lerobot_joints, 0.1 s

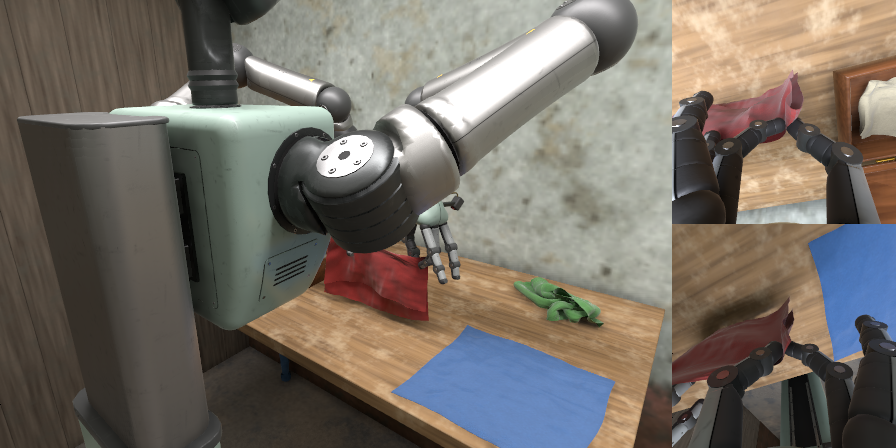R joints 125 29 -118 123 -65 22 -70, 421 -120 165, -4 1 -100, -32 -95 0, 0, tips 0 -10 143, 23 78 145, 0 7 145, -23 90 140. L joints 121 25 -113 120 -69 22 75, 425 96 165, -4 1 -100, 32 95 0, 0, tips 0 11 143, 23 -78 145, 0 -6 143, -23 -78 145. Torso joints 726. Base. Camera -295 -513 520, 72 62 -32, 65 -76 -2
{"right_j1.pos": 124.6, "right_j2.pos": 29.5, "right_j3.pos": -117.6, "right_j4.pos": 123.5, "right_j5.pos": -64.9, "right_j6.pos": 22.1, "right_j7.pos": -69.9, "right_grip.pos": 0, "right_thumb_x.pos": 0.0, "right_thumb_y.pos": -9.6, "right_thumb_z.pos": 143.4, "right_index_x.pos": 23.0, "right_index_y.pos": 78.1, "right_index_z.pos": 145.1, "right_middle_x.pos": 0.0, "right_middle_y.pos": 6.9, "right_middle_z.pos": 144.6, "right_ring_x.pos": -23.0, "right_ring_y.pos": 89.5, "right_ring_z.pos": 139.7, "left_j1.pos": 120.9, "left_j2.pos": 25.1, "left_j3.pos": -112.6, "left_j4.pos": 120.5, "left_j5.pos": -69.2, "left_j6.pos": 21.6, "left_j7.pos": 74.6, "left_grip.pos": 0, "left_thumb_x.pos": 0.0, "left_thumb_y.pos": 11.3, "left_thumb_z.pos": 143.3, "left_index_x.pos": 23.0, "left_index_y.pos": -77.6, "left_index_z.pos": 144.9, "left_middle_x.pos": 0.0, "left_middle_y.pos": -5.9, "left_middle_z.pos": 143.4, "left_ring_x.pos": -23.0, "left_ring_y.pos": -77.9, "left_ring_z.pos": 145.0, "t1.pos": 726.2, "forward.pos": 0.0, "left.pos": 0.0, "turn_left.pos": 0.0}

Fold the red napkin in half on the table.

{"right_j1.pos": 124.7, "right_j2.pos": 29.4, "right_j3.pos": -117.8, "right_j4.pos": 123.6, "right_j5.pos": -64.9, "right_j6.pos": 22.2, "right_j7.pos": -72.8, "right_grip.pos": 0, "right_thumb_x.pos": 0.0, "right_thumb_y.pos": 7.1, "right_thumb_z.pos": 135.1, "right_index_x.pos": 23.0, "right_index_y.pos": 78.6, "right_index_z.pos": 145.0, "right_middle_x.pos": 0.0, "right_middle_y.pos": -18.7, "right_middle_z.pos": 129.5, "right_ring_x.pos": -23.0, "right_ring_y.pos": 89.4, "right_ring_z.pos": 140.0, "left_j1.pos": 120.5, "left_j2.pos": 25.5, "left_j3.pos": -112.4, "left_j4.pos": 120.5, "left_j5.pos": -69.5, "left_j6.pos": 21.4, "left_j7.pos": 77.3, "left_grip.pos": 0, "left_thumb_x.pos": 0.0, "left_thumb_y.pos": -5.5, "left_thumb_z.pos": 134.8, "left_index_x.pos": 23.0, "left_index_y.pos": -77.7, "left_index_z.pos": 144.8, "left_middle_x.pos": 0.0, "left_middle_y.pos": 16.8, "left_middle_z.pos": 130.7, "left_ring_x.pos": -23.0, "left_ring_y.pos": -77.5, "left_ring_z.pos": 145.2, "t1.pos": 726.2, "forward.pos": 0.0, "left.pos": 0.0, "turn_left.pos": 0.0}
